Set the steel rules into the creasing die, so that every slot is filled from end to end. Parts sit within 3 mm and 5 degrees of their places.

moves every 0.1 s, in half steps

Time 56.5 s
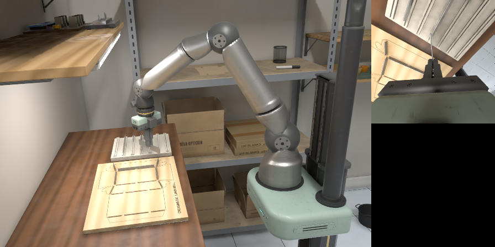C521 R458635540500600500569500572002e529530512

R483498405500446500500
R484500404499446502500
R484500404499444502500
R483498405500444500500
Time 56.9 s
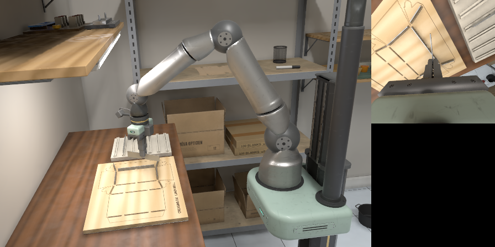C521 R454634519500600500532500595002e531528506

R483500405500446500500
R483502408498448499500
R487506421498454499500
R490514440500464500500
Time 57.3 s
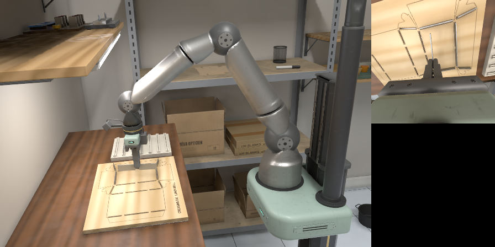C521 R451635500500600500495500600002e529529502

R492524460500478500500
R496528475499488502500
R498522489499494502500
R500514497
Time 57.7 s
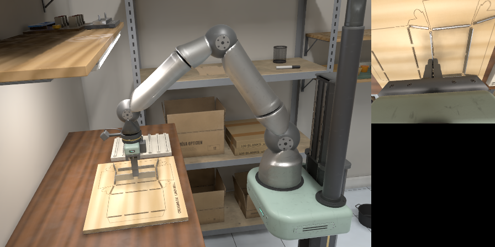C521 R451641496500600500486500599002e526531501

R500510500
R499508502
R499506502
R500504500
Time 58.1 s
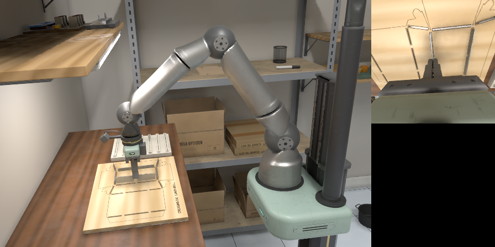C521 R451642496500600499487500599002e525532501

R502502501
R500502500
hold
hold
hold
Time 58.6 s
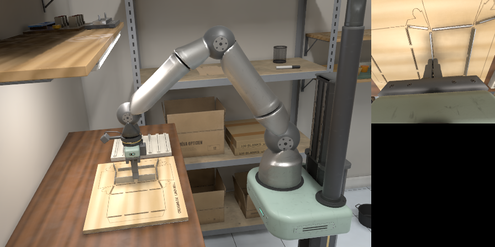C521 R451643496500600499487500599002e524532501

R500500500501498498500
R500502500
R500504500
hold
